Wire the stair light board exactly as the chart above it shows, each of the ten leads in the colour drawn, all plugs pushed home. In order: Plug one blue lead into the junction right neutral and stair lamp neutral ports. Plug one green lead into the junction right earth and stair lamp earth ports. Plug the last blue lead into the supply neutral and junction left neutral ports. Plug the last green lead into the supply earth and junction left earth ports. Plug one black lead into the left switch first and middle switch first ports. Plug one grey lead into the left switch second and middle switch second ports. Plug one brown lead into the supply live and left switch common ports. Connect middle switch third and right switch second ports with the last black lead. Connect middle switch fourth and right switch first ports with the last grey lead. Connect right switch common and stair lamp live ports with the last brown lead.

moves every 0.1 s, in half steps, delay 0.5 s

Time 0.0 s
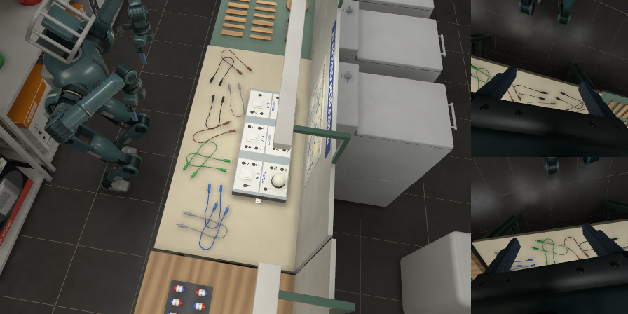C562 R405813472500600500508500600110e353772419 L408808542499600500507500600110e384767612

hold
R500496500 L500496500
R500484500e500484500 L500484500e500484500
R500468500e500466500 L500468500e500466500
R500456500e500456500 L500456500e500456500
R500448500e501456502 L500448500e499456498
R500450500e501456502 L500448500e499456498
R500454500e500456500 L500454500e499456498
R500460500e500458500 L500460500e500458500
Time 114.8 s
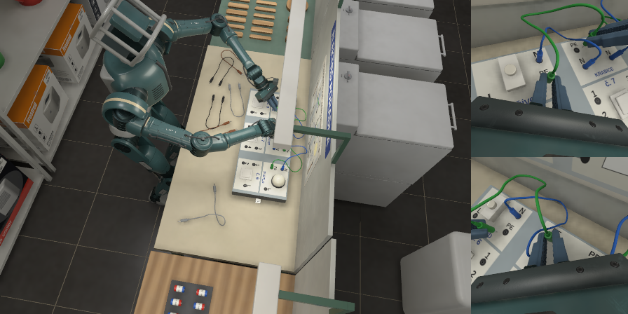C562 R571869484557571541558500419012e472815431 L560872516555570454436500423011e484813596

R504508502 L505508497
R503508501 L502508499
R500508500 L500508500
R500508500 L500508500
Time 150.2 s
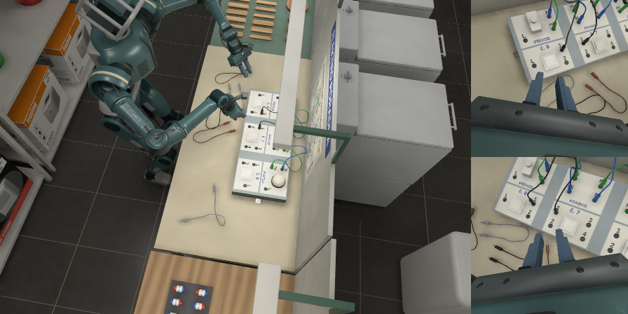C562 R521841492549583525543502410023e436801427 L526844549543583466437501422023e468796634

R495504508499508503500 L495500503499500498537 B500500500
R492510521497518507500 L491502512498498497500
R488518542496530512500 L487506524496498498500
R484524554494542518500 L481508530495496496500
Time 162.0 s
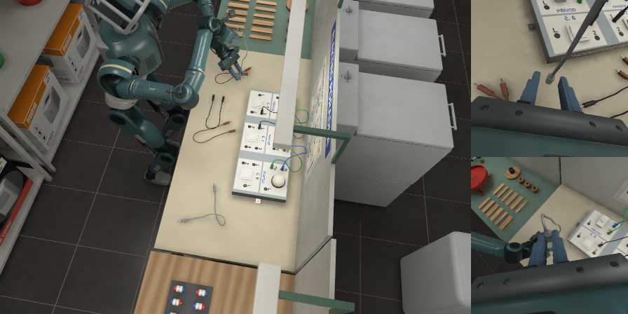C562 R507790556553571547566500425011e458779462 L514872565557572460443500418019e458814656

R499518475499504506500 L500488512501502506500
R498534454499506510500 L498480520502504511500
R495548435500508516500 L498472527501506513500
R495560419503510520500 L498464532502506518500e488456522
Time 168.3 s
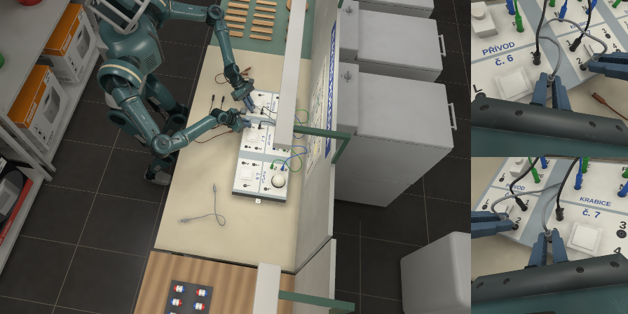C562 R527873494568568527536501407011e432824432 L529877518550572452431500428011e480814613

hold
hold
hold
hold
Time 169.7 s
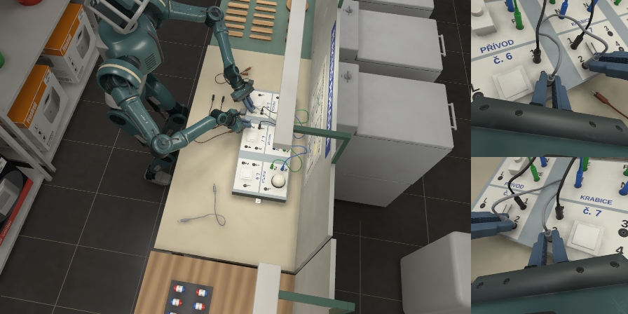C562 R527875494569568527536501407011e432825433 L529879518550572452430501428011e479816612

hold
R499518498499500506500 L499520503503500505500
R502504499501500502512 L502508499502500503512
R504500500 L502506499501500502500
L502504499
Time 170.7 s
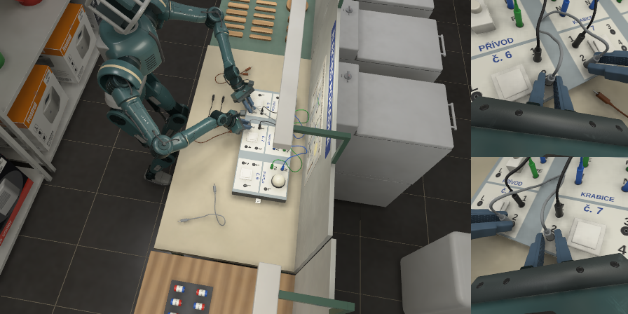C562 R527876494568568527536501407023e432826433 L530880518550572452430501428023e479817612

R471472487 L478472521
R459460483 L469458530e498472543
R448446480 L462444537e496462551
R439436477499500503500 L454434544502500503500
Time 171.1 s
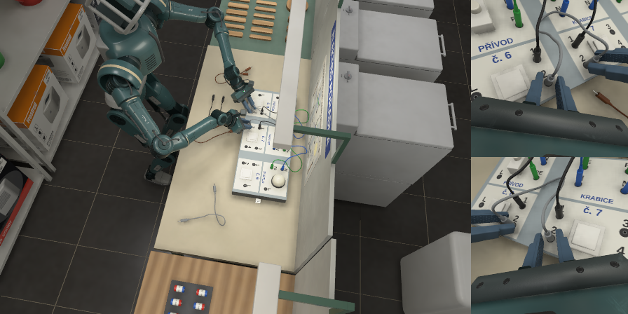C562 R527875494568568527536501407023e431825432 L529879519550572452430501428023e479816613

R435430474498500508500 L451428546506500506500
R435426474496500512500e463444466 L451424546510500508500
R438426475493500516500 L452422544512500512500
R448434480493500519500 L459428537514500515500
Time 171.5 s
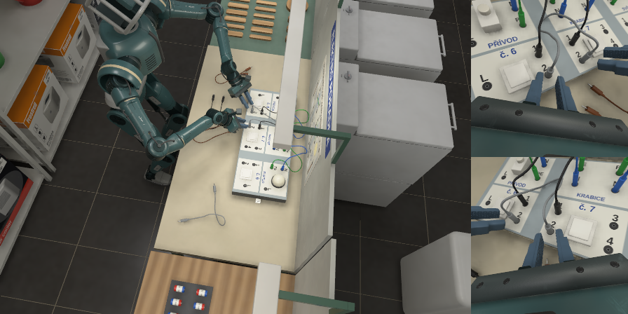C562 R518866490568568527536501407023e424821426 L523870525550572452430500428023e479811622

R460444485494500520500 L468442529514500515500
R472460489496500517500 L479458520512500512500e497458507
R481472493497500511500 L487474513508500509500
L494486506
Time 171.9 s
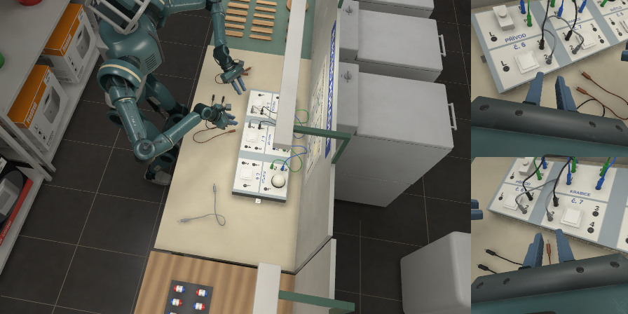C562 R504850485563574525536501407023e416810418 L512853535546577456431501428023e477799632

R499496498498500501500
L500500500
hold
R501502502500500500537 L501502502501502502500
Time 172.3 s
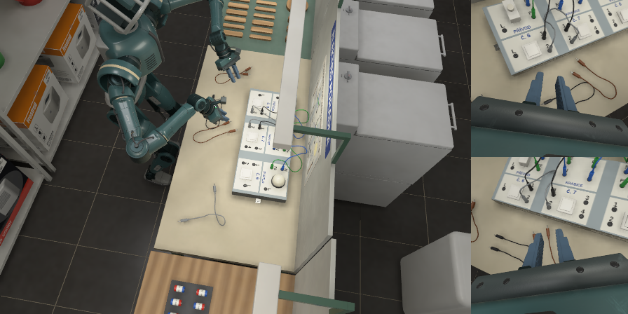C562 R497841482554581522535502406023e415804417 L507843540539584463431501428023e476791634

R502502508500498500500 L504506510504510502500
R503504517501496497500 L508512521508518505500
R503508531501496494500 L515522536511532507500
R503512543503494493500 L521528550516544511500
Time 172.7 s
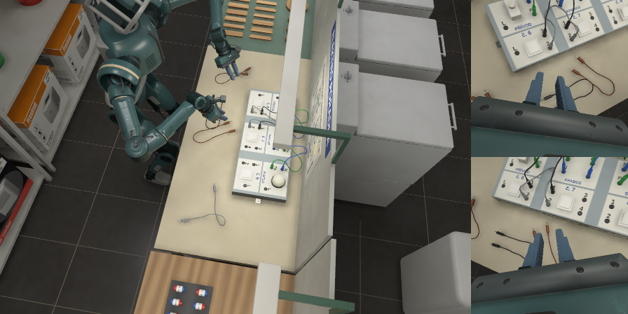C562 R496840482554582521535501406023e415804417 L507843540538585463431500428023e476790634

R505514551504492491500 L525530564524554513500
R507514557505492490500 L528528572532564513500
R506514560505490490500 L528522572540566511500
R508514559505490490500 L527516570544564506500
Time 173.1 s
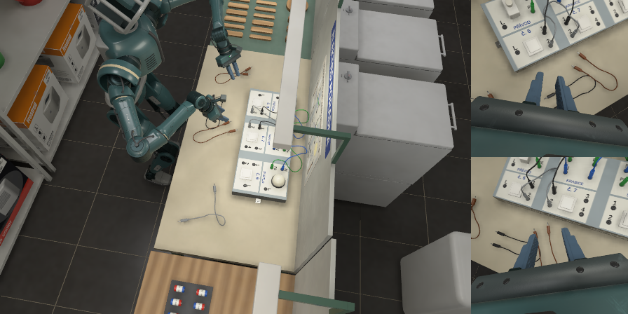C562 R497841485554581523537501407051e417805418 L508845543532587463424501435023e474791637

R506514555505492490500e529516520 L527512568548562501500
R505512553505492490500 L526516566550562497500
R506512552505492490500 L524522565551560492500
R506512552505492490500 L524530565552558485500e509486476
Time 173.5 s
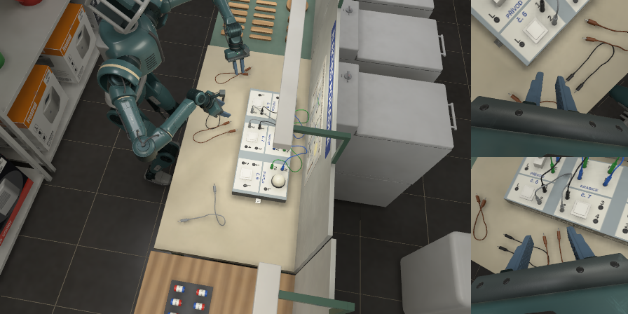C562 R498844496558576528542501409060e422809421 L513851557508596473404500472023e474791637

R506512552504492491500 L524542563550556479500e505490485
R505512551504492491500 L524550563550554474500
R506514548505494492500 L524562558547552469500
R506512544505494492500 L522570555541548468500
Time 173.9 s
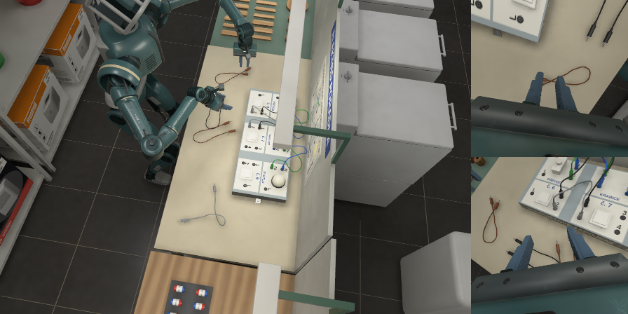C562 R500847510562570536549501413060e428814425 L519855574503599510403500524023e477789630

R504508537505494492500 L518574545532540471500
R502506529504494495500 L515572536522532475500
R502504518 L508564521513522483500
R502502511 L504552510508512490500
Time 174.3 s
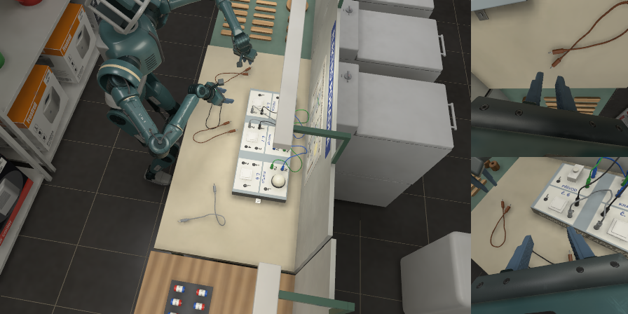C562 R501850521565564541554500416060e433819431 L525865587530587539421500562023e478789629

R502500503501500497500 L502536503
L501522502
R499500498 L501510502
L500504500
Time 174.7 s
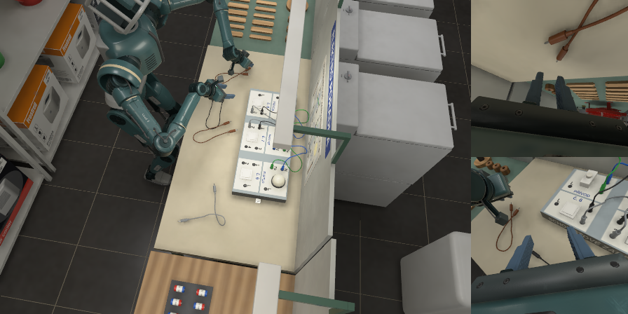C562 R502851527565561545557500418060e435823434 L527879595554573543438500578023e478796629

hold
hold
L498500501
L497502502
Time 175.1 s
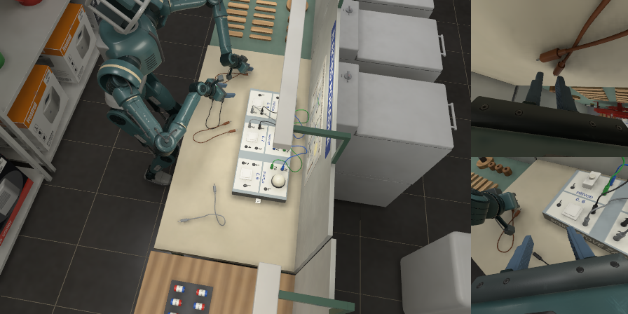C562 R502851528566560545557500418060e435823434 L528886596557570543441499580023e478799628

L493506504
L493508507
L494506506
L493506504
L493508504497502499500
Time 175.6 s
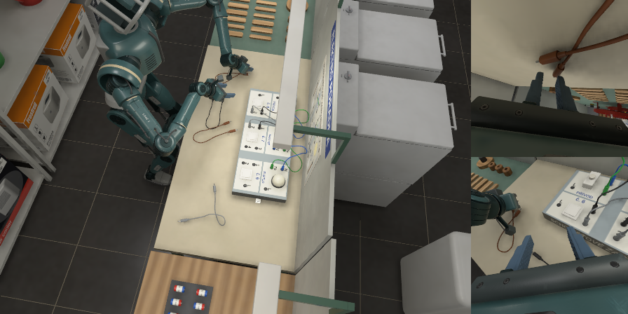C562 R502851528566560545557500418060e435823434 L528886596557570543441499580023e478800628

L493508507
L495508503
L498510501
L502510499
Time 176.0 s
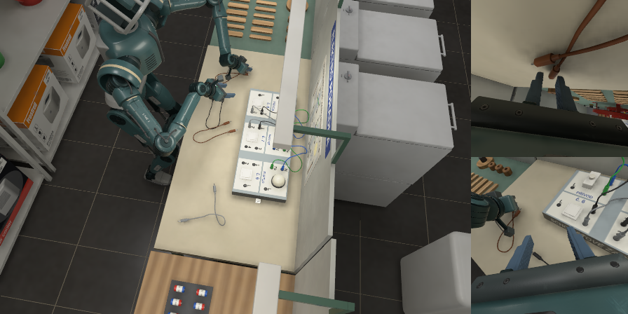C562 R502851528566560545557500418060e435823434 L526888597557570543441500580023e478800628

L500510500
L500500500
hold
hold
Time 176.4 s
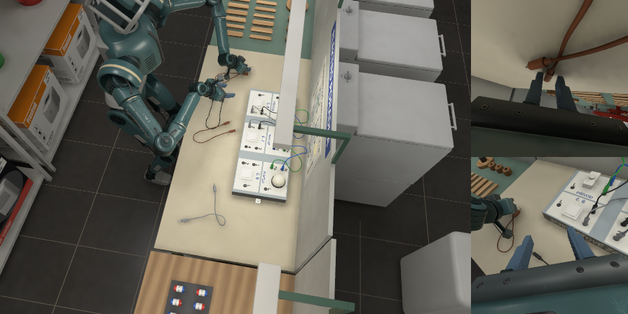C562 R502851528566560545557500418060e435823434 L525890598557571541441501581023e477801630

hold
hold
hold
hold
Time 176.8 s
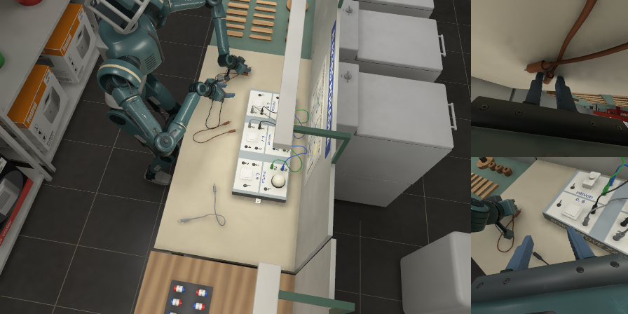C562 R502851528566560545557500418060e435823434 L525890598557571541441500581023e478801630

L500500500500500500477
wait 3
L502498499
L502490499
L499478498
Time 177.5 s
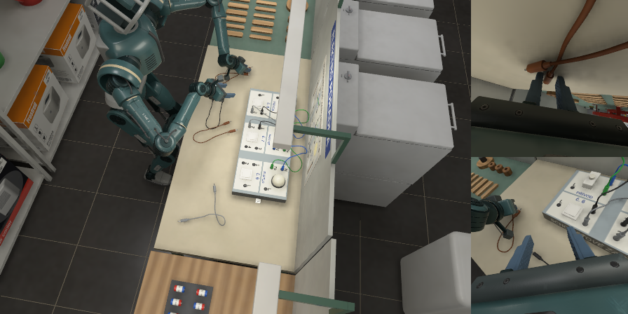C562 R502851528566560545557500418060e435823434 L525890598557571541441501581012e477801630

L497464499496494505500
L496450498493486511500
L492434495485478518500
L490424492477468524500
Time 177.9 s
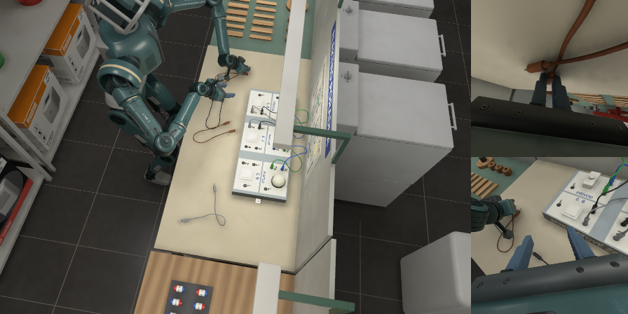C562 R502851528566560545557500418060e435823434 L525889598557571541441500581011e477801630

L488420491467458530500
R501500502 L485418491460452534500
R502502508 L484418489455450530500
R502502515500498500500 L483416487452448525500
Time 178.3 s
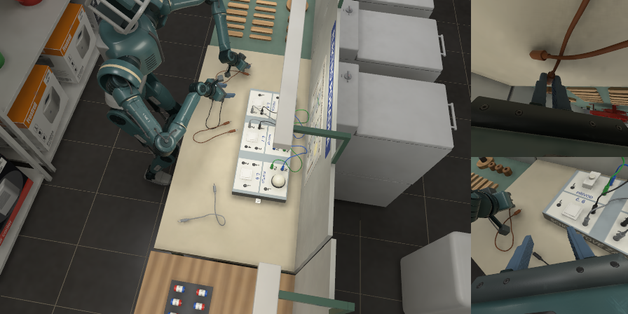C562 R502851528566560545557500418060e435823434 L524879597548577542434500575011e476794633

R502504522 L482416490451446520500
R503504528500496500500 L484414489451446516500
R506506536500496500500 L485412491450446510500e462486549
R507506545500494500500 L484412489449444505500e454486554
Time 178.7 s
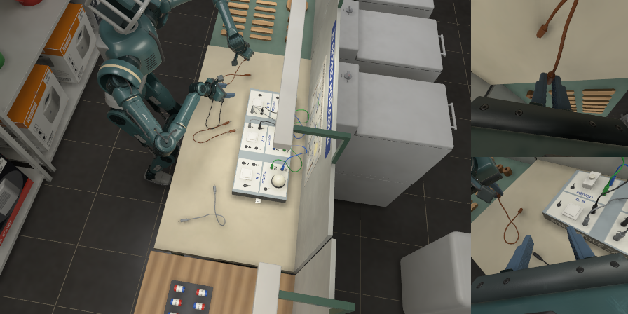C562 R502852528566560545557500418060e435824435 L522863595520593531415501552011e473788640

R508510556500494500500 L484410489451444500500
R511512564500492500500 L485408491454442493500
R510512569500490500500e534506552 L486410492458442488500
R509512572500490500500e533504555 L486412492461446486500
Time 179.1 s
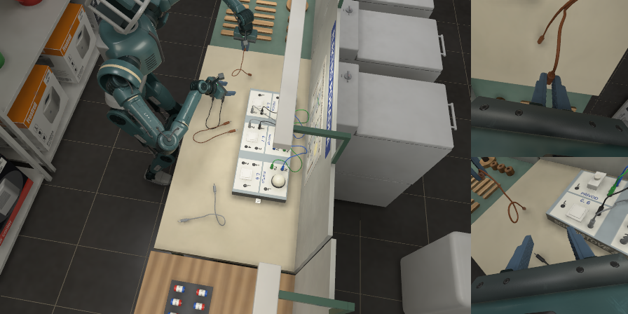C562 R503853534565560547559500419060e439826439 L518842592501600494400501508011e466784649

R510510566500492500500e528506553 L489418493468450487500
R509510558500494500500e522506547 L490426495474454488500
R507508550500494500500 L491434494481458488500
R506506544502494499500 L494440494485462488500
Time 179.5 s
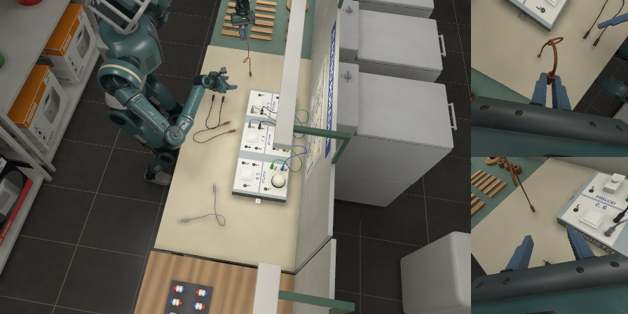C562 R505855548562560551564500423060e446828449 L515823590515592464407501464011e453783662

R507506538502496499500 L495442496488464488500
R506506536500496500500 L495444496488464488500
R504504533500496500500 L495452496491468489500
R505504527500496500500 L495460496493474493500
